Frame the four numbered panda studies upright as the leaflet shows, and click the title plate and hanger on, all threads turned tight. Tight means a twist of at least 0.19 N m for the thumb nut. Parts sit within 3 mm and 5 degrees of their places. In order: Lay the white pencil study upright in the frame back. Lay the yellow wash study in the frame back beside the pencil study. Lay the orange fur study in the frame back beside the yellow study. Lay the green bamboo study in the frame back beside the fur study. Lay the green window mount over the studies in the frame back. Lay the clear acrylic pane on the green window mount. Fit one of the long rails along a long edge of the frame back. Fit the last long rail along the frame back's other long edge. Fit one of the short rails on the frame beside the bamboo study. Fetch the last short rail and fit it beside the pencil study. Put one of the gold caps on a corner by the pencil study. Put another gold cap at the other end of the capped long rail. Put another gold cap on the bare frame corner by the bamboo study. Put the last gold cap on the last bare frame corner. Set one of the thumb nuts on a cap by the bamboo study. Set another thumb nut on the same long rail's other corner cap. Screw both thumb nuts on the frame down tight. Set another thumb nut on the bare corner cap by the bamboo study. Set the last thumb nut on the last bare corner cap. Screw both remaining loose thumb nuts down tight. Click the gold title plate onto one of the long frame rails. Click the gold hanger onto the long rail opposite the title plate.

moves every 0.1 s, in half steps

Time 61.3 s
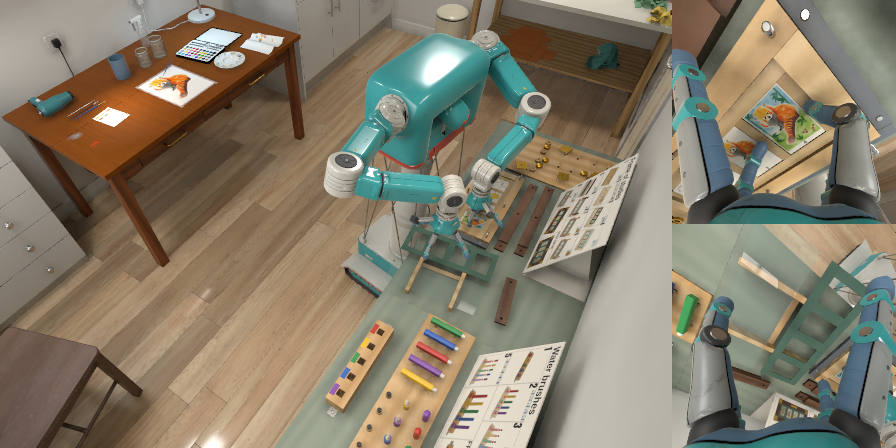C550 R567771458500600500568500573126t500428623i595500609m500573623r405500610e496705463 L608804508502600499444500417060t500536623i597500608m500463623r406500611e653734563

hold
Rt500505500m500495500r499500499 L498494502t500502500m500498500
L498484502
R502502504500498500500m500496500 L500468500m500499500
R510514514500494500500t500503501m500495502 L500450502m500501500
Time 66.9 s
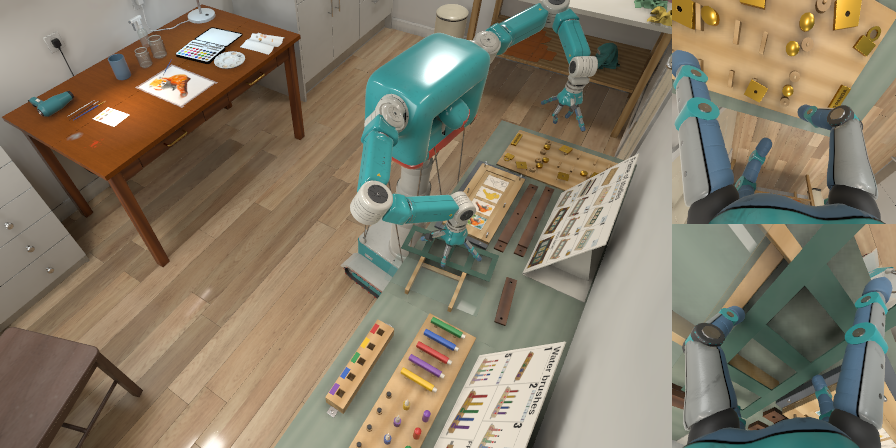C550 R581802472501600501546499589106t500440624i593500612m500560624r404500609e514725456 L701771599500600500413500451045t500529623i596500609m500471623r404500608e692702670

Ri499500501r504500504
Rt500505500m500492500
R500498502i501500499r504500503
R500496502t500506500
Rt500507501m500491501
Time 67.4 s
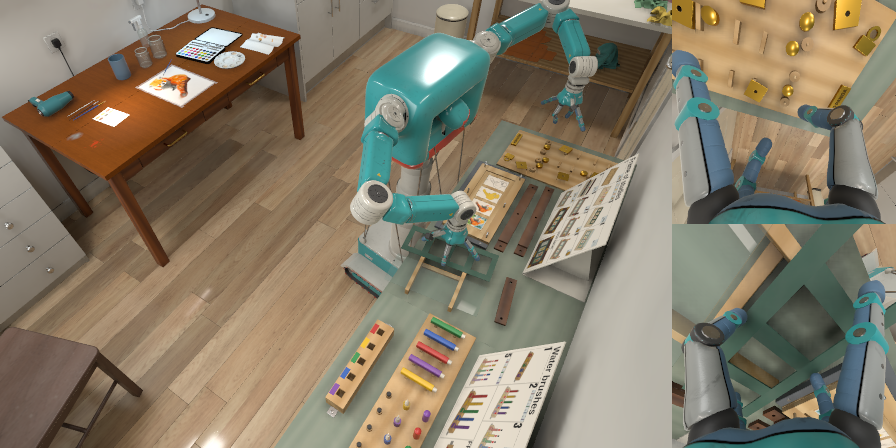C550 R582802472501600501546499589099t500443623i590500614m500555624r411500614e514725456 L701771599500600500413500451045t500529623i596500609m500471623r404500608e692702670

Rt500508500i498500502m500490500r503500502
R498500500t500507500i496500503m500489500r504500503
Rt500508500i495500503m500488500r505500503
Rt500509500m500486500
Ri496500502m500485500r504500502
